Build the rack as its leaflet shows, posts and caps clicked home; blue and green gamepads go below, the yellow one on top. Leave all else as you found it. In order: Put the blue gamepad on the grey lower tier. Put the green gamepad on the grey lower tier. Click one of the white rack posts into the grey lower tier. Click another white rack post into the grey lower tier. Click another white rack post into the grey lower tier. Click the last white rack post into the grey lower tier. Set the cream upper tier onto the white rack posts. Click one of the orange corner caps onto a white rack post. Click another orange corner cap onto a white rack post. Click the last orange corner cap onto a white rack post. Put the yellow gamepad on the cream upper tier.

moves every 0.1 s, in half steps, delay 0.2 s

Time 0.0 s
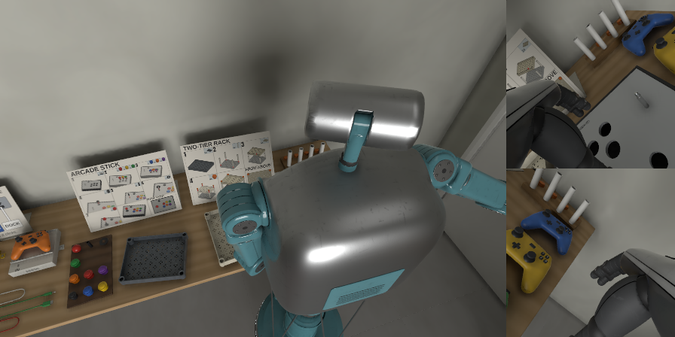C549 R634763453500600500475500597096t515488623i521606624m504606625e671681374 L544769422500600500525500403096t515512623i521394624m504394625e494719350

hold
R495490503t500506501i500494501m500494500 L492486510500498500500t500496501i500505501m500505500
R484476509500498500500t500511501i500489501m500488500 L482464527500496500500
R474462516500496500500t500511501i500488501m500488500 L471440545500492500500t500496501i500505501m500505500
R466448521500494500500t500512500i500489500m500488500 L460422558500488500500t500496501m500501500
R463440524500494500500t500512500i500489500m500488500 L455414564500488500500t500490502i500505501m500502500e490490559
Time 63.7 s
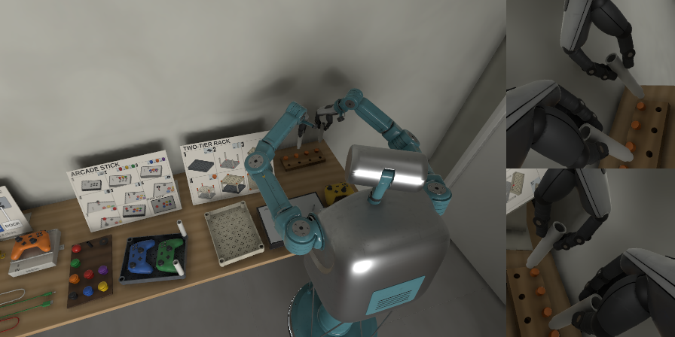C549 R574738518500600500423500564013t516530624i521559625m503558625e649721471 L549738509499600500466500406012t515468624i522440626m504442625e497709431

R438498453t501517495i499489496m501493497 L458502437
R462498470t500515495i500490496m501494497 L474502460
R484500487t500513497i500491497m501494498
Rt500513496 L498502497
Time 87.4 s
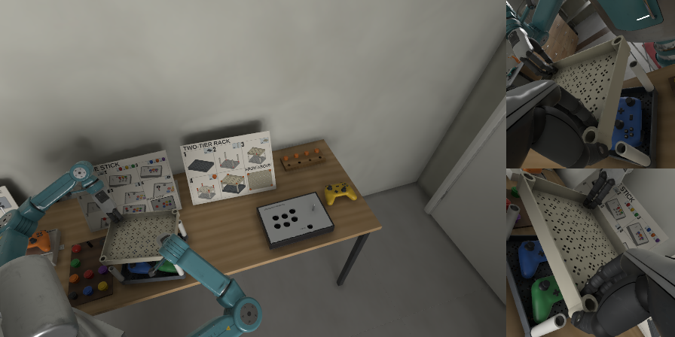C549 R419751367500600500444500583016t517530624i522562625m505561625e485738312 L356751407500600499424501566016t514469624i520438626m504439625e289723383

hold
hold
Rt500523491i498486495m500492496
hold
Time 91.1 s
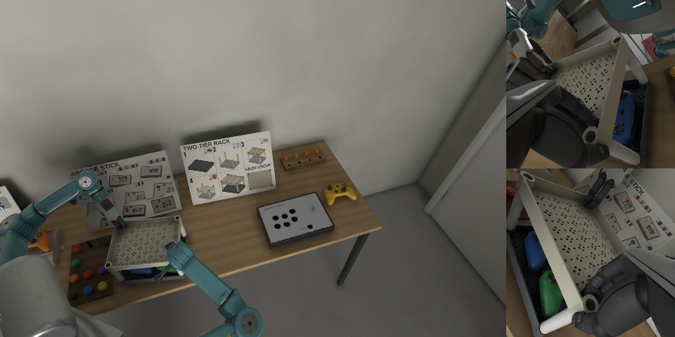C549 R420762367498600500442499581019t516529624i521564625m504562625e486744307 L356763405499600499423500564018t515471625i521438626m504439626e286729381

R500498500t500498500i500502500m500503500 L500496500t500502500i500497500m500497500
R500486500t499491500i500508500m500510500 L500470500t501508500i500492500m500491500
R500474500t499490500i500509500m500511500 L503442500502498499500t501511500i500489500m500488500
R500462500t500493500 L511430502502490499500t500507500m500491500
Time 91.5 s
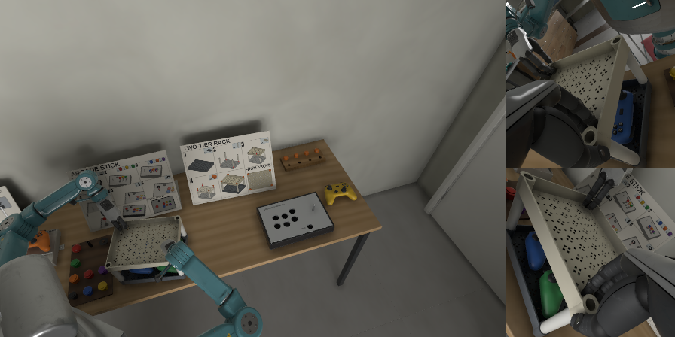C549 R420762367498600499442500581024t516527624i521566625m504566625e486744307 L356762405499600499423499564024t515473625i521434626m504435626e286728382

R500454500 L522432504500480497500
R501450504500502497500 L539454510500464497500
R504450512 L552480512500452500500
R510464532500508497500 L561492513500446500500e508488504
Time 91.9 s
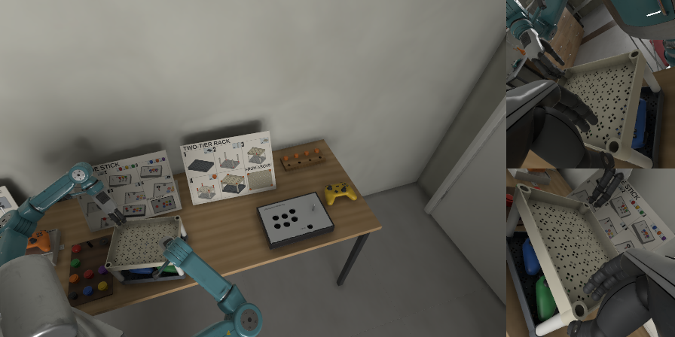C549 R420754367499600499442500581041t515519624i521575625m504575625e486739311 L359748406500600500416500555042t515482625i521424626m504425626e288723383

R519484551500514500500 L561492513500444500500
R523496560500518500500 L561490513502444499500
R524500562502518499500 L561492513500444497500
R524500562502516499500 L561492513500442497500
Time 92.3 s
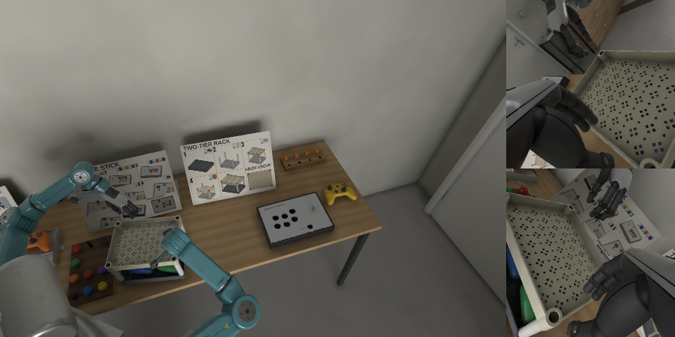C549 R422747373500600499447500585041t515518624i521575625m504576625e484736315 L370746408499600500403499523043t515482625i521424626m504424626e290721384

R523500560502516499500 L561492513500442500500
R523498560500516500500 L562492515500444500500
R523498560500518500500 L561492513502444499500
R523500560502518499500 L559492515502444499500
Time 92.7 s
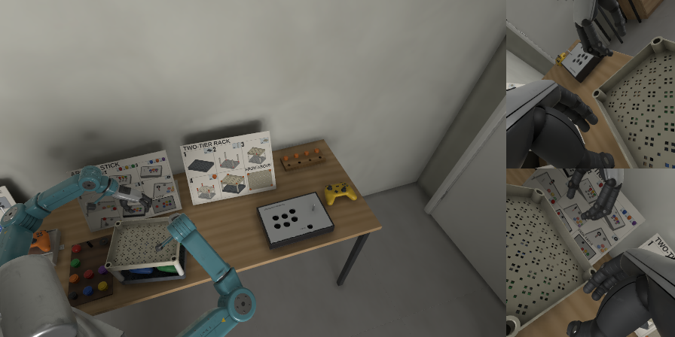C549 R427747388500600499459501591042t515518624i521575625m504576625e480733320 L385744411500600499403499477043t515482625i521424626m504424626e298718387

R523498557502516499500 L559492515502444499500
R520500549502514499500 L561492513500444500500e568474506
R516500543503512500500 L557494511500446500500
R513500532503508500500 L546494509502456499500
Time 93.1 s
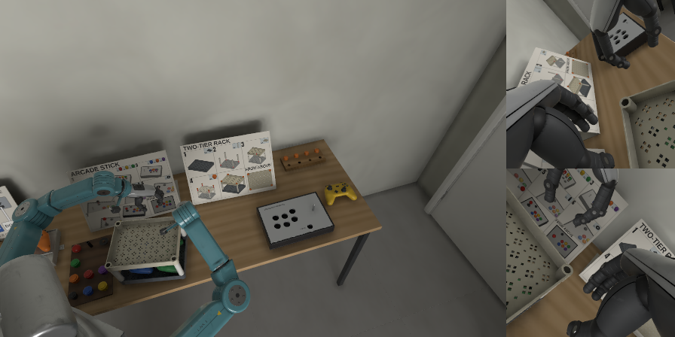C549 R432747399500600499469501595042t515518624i521575625m504576625e477731324 L396742414500600500417500444043t515482625i521424626m504424626e307715388

R508498521502506499500 L532496507503470500500
R502500510 L516498506501484502500
R501500504 L506500501500494500500
R500500500
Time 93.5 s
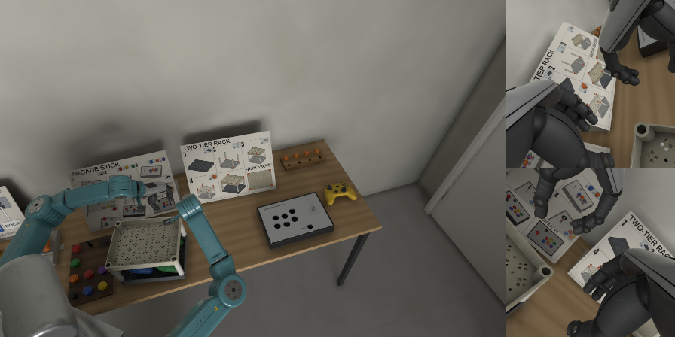C549 R434747406500600500475500597042t515518624i521575625m504576625e474730327 L406741416500600500439500421043t515482625i521424626m504424626e320711388

hold
hold
hold
B502497501
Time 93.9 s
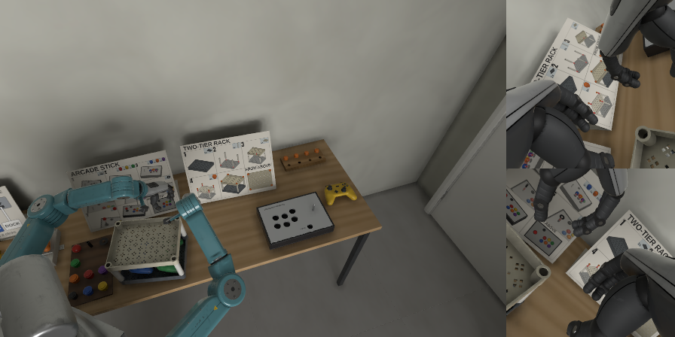C549 R435747407500600500476500597042t515518624i521575625m504576625e474730327 L407741416500600500441500419043t515482625i521424626m504424626e321710388

B507490505
B515480509
B523471513
B530463517
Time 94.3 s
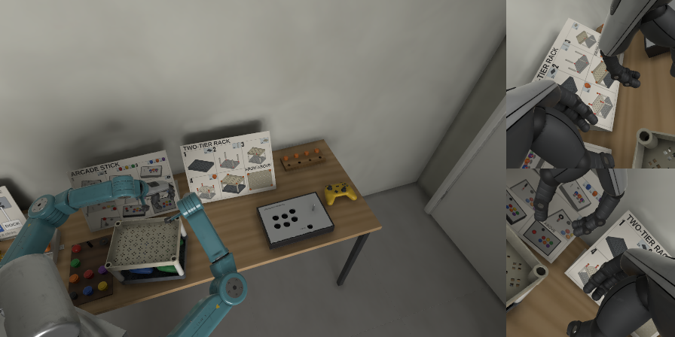C549 R436747408501600500475500597042t515518624i521575625m504576625e475730328 L408741417500600500442500418043t515482625i521424626m504424626e323710388

B534457520
L501500502 B537454522
B538452523
B538453523
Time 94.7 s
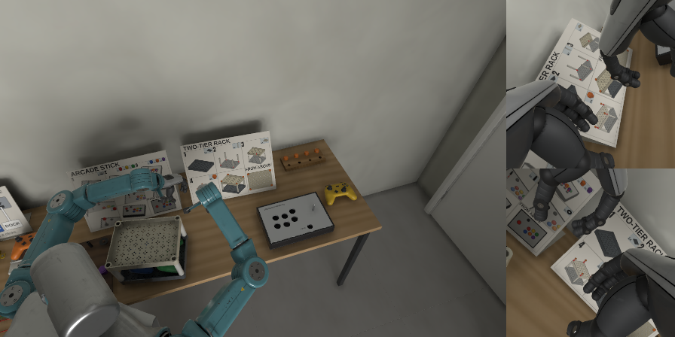C549 R452747420501600500469500595042t515518624i521575625m504576625e497730344 L423741428500600500447500415043t515482625i521424626m504424626e340711394

B535456521
B531462518
B525469515
B518477511
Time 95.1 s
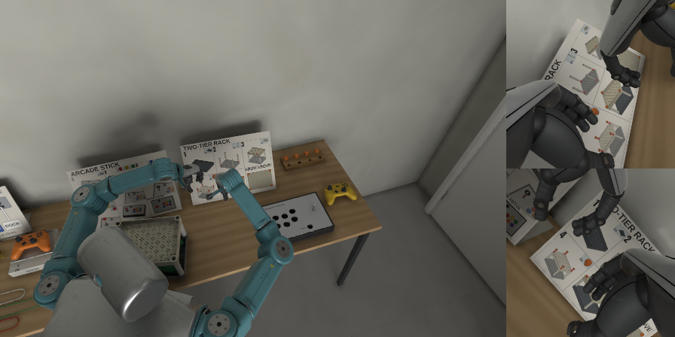C549 R465747433500600500463500593042t515518624i521575625m504576625e512730357 L436741439500600500453500412043t515482625i521424626m504424626e353711398

B510487506
B504495502
R496498498500500500500 B504492503
B509481508
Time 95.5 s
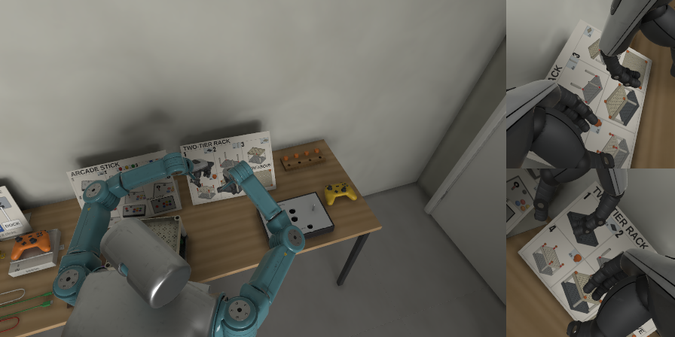C549 R471747439500600500461500592042t515518624i521575625m504576625e522730367 L442741444500600500455500411043t515482625i521424626m504424626e361710402

B516469513
B522460517
B527453520
B529448522
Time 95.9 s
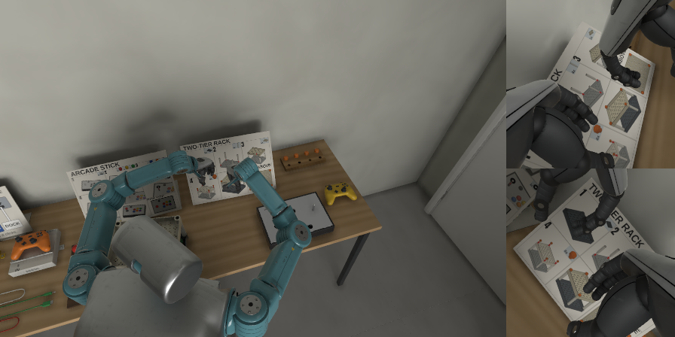C549 R477747443500600500458500591042t515518624i521575625m504576625e528730371 L447741447500600500458500409043t515482625i521424626m504424626e367710403

B530446523
B529447522
B527450521
B524455519
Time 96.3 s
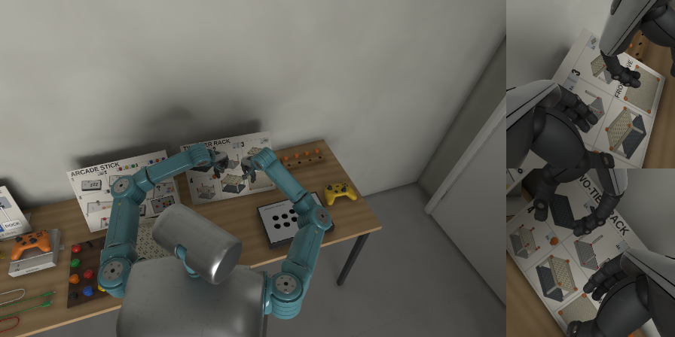C549 R493747456500600500451500587042t515518624i521575625m504576625e552730390 L464741458500600500465500406043t515482625i521424626m504424626e389711409

B521463516
B515473512
B509484507
B504493503
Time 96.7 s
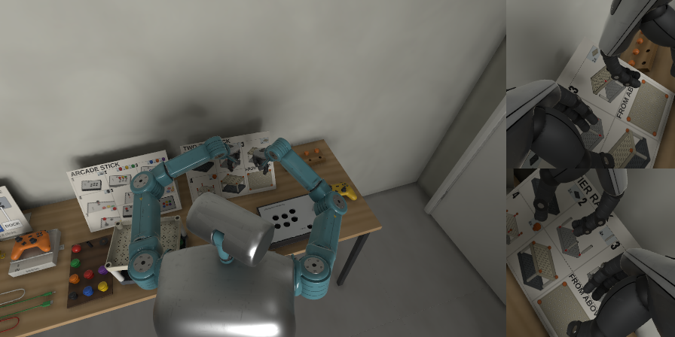C549 R504747466500600500447500585042t515518624i521575625m504576625e565730402 L474741466500600500469500405043t515482625i521424626m504424626e402710413

B503492503
B506482507
B510470513
B515459517
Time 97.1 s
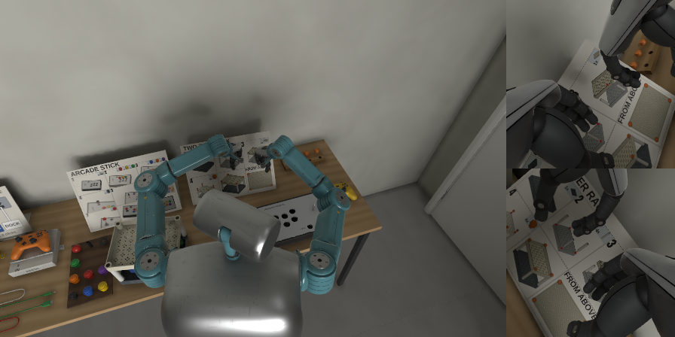C549 R505747467500600500446500584042t515518624i521575625m504576625e567730404 L475741467500600500471500404043t515482625i521424626m504424626e404710413

B518450520
B521445522
B522442524
B521442524
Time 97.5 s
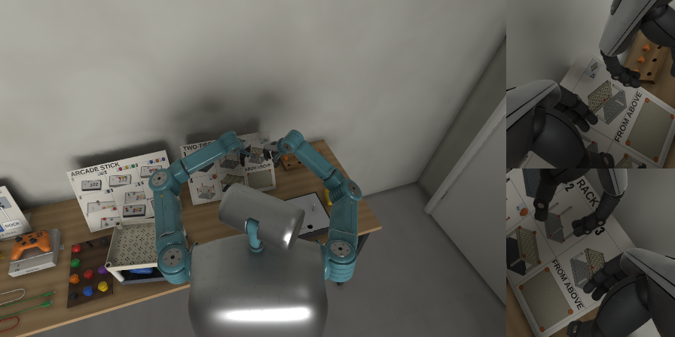C549 R516747474500600500441500581042t515518624i521575625m504576625e580730414 L487741473500600500476500403043t515482625i521424626m504424626e416711415

B520446523
B518452520
B515460517
B511469513
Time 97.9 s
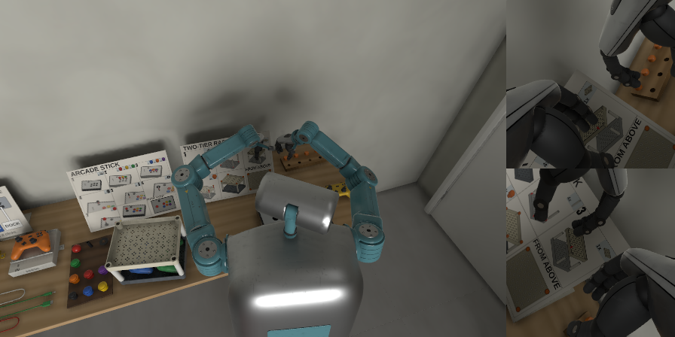C549 R532747487500600500435500576042t515518624i521575625m504576625e602730433 L502741483500600500484500401043t515482625i521424626m504424626e438710419

B507481508
B503492503
B501493503
B503483507
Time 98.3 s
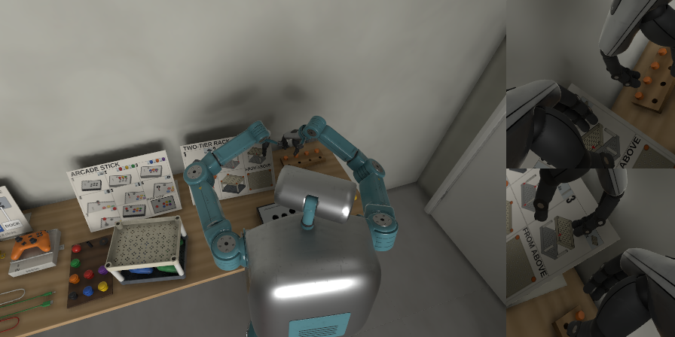C549 R537747491500600500433500574042t515518624i521575625m504576625e608730439 L507741487500600500486500401043t515482625i521424626m504424626e445710421

B506469511
B508457515
B510448519
B511443522
